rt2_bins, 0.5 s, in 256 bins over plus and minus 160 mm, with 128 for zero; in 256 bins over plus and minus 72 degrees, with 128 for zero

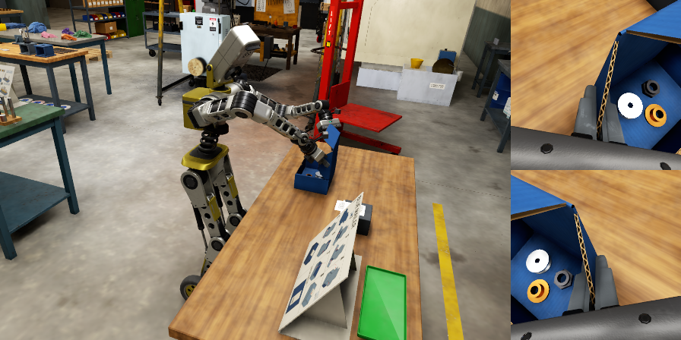R 587 -78 160, 52 49 -69, 69 -72 1, 2. L 584 175 159, 51 -51 -69, -71 -70 -1, 2. Base. Camera 769 -1560 887, -29 84 -47, 94 35 4

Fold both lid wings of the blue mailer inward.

0 125 132 127 129 128 107 255 125 125 128 127 128 149 255 128 128 128
